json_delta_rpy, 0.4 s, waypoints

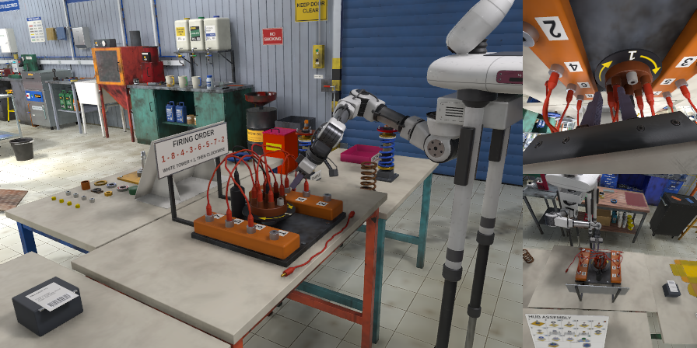R 603 351 166, 57 10 -81, -31 95 -10, 28. Base. Camera -292 1429 662, 67 -68 -31, -72 -69 -4

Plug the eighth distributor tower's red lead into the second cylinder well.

{"arm": {"position": {"x": -7.6, "y": -80.4, "z": -0.3}, "rotation": {"roll": -10.9, "pitch": 6.7, "yaw": 22.5}}, "base": {"forward": -0.1, "left": 0.1, "turn_left": 0.0}}
